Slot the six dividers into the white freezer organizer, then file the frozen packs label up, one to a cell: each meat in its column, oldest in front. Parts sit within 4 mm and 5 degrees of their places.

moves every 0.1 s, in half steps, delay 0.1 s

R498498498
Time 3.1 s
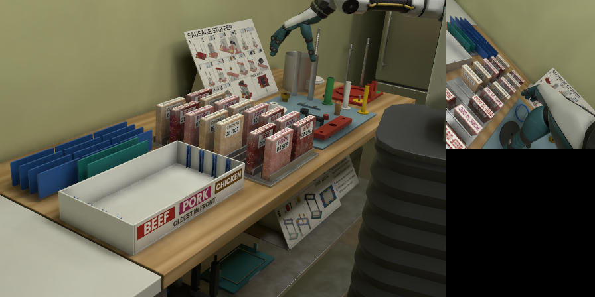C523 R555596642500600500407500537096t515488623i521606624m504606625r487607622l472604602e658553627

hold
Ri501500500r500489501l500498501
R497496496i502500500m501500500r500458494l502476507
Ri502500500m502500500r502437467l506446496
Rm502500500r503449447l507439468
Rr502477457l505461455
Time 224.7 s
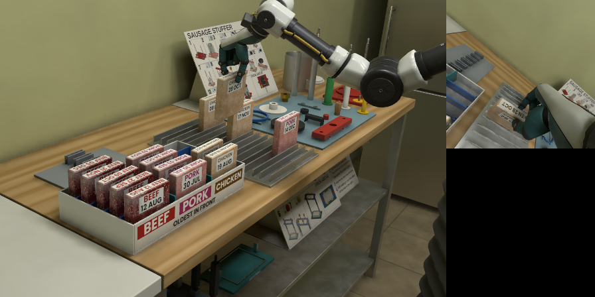C523 R510603603500600500418500557009t515529624i516560625m506545564r490541557l479541552e596589560

R452486410
R449496405498502498500r500501499l500501499
R448500401498502498500
R451498404500500498500
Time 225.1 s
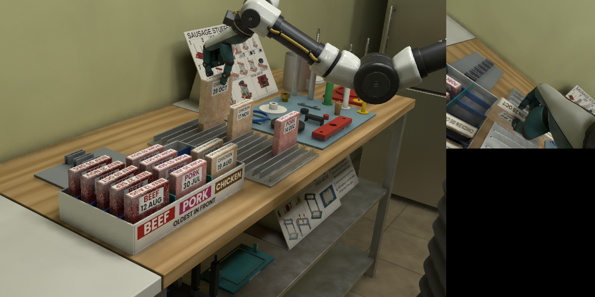C523 R500602586501600499418502558009t515529624i516561625m506545563r490542556l478542551e589585549

R457498414
R463498427500500498500
R474496449
R485496468
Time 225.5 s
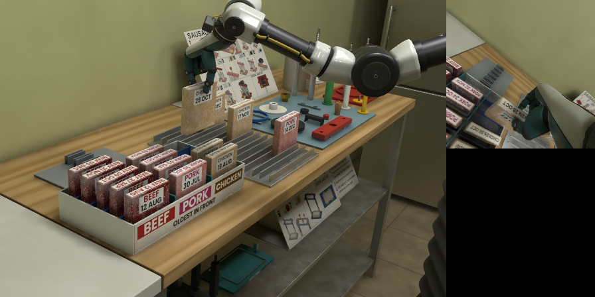C523 R490603569503600499418504558009t515529624i516561625m506545562r490542556l478542550e583576536

R496496484
hold
hold
hold
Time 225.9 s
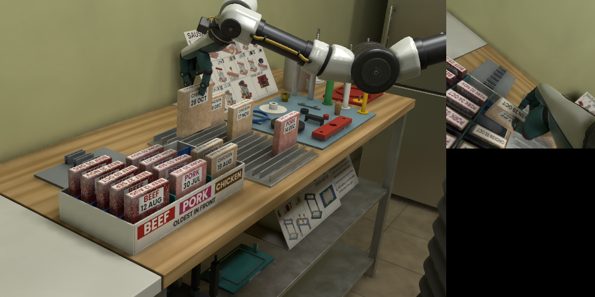C523 R489603567503600498418503558009t515529624i516561625m506545562r490542556l478542550e582576535

hold
hold
R502512498498498498500
R502534500
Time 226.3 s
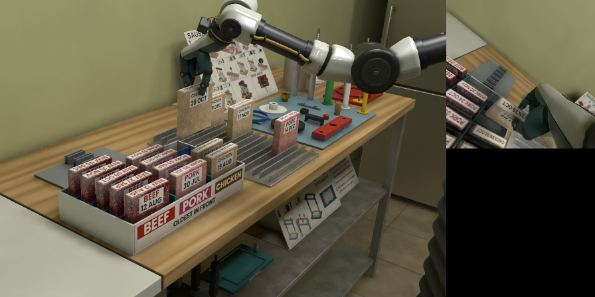C523 R489604567503600498418504557009t515529624i516561625m506545562r490542556l478542550e582576535

R502566500497498496500
R502590500
R502602498
R502598498
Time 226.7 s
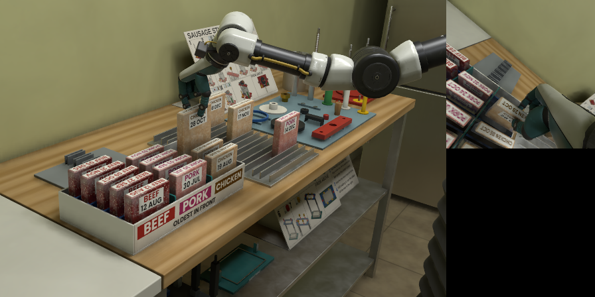C523 R489622568505600497418506557009t515529624i516561625m506545562r490542556l478542550e584579536

R503582495
R504558497
R504534497
R504520497
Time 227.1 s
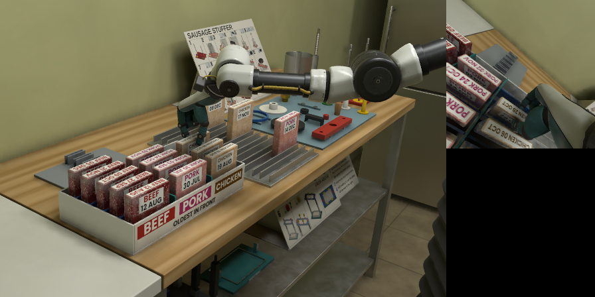C523 R489637567505600497418506556009t515529624i516561625m506545562r490542556l478542550e585580536

R502506498
hold
hold
R503502495t501510497i502490497r500501500
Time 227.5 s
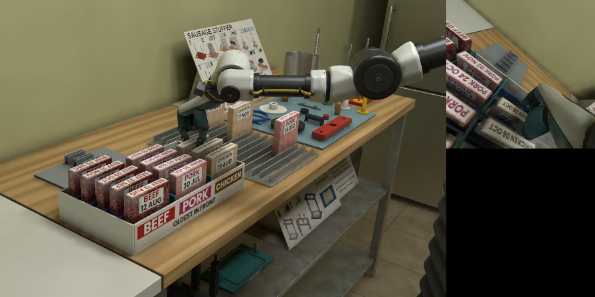C523 R489638568505600497418506557009t515529624i516561625m506545562r490542556l478542550e584579536

R503504495t500503499i500497499
Rt500499500i500501500r500499500
R505498495t500497500i499504500r500499500
R505482495t501496500i500505500
R504462497t501494500i500508500m500499505r500499504l501498502
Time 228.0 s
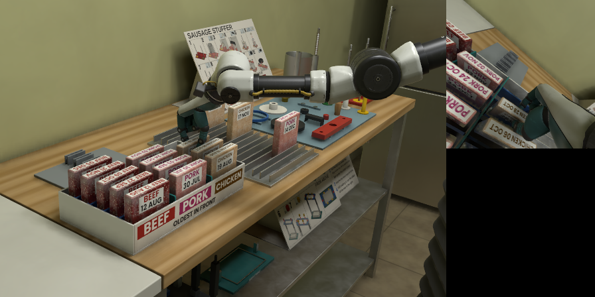C523 R489638567505600497418506557013t514526624i515563625m506545562r490542556l478542550e585580536

R505444503m500499504l501498505
R514440510t500499500m500499508r500499507l500499504
R534456527m500499507l500499506
R555476542m500500506r500500504
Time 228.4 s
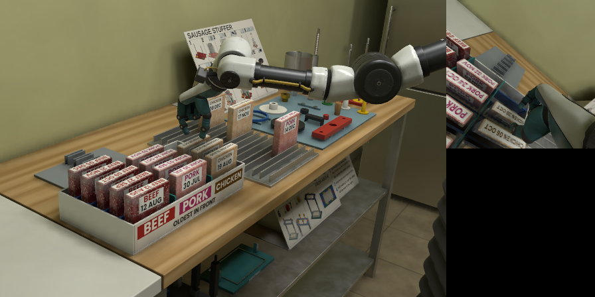C523 R490628569505600497418506557020t515522624i515570625m506544569r490540562l478540555e587584537

R576494559502500500500m500500502r500500502l500499504
R585498568502500502500m500500502r500500502
R592500573
R590500571500500502500
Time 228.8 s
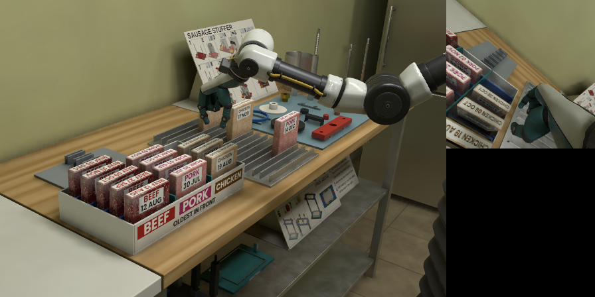C523 R504627580504600498418505557019t515523624i515571625m506543573r490540565l478539559e596596543

R592502573500500502500
R592500573500500502500
R590500571
R590500571502500502500
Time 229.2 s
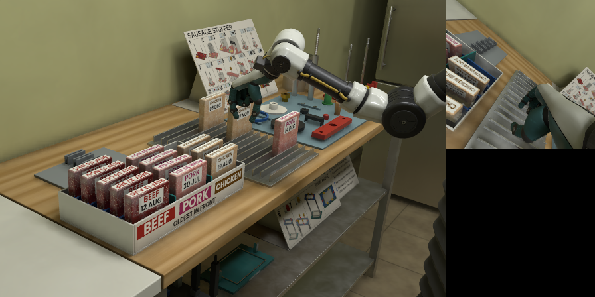C523 R523627596502600498418503557019t515523624i515571625m506543574r490540566l478539560e613607557

R590500571
R588500572500502502500
R578500563500502502500
R569500552
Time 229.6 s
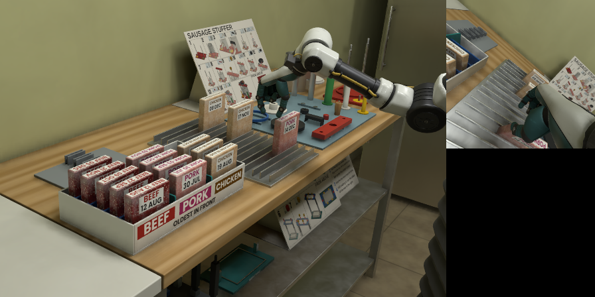C523 R544629613500600499418501557019t515523624i515571625m506543574r490540566l478539560e639606581

R550498537
R530496522
R513496508500500500500
hold
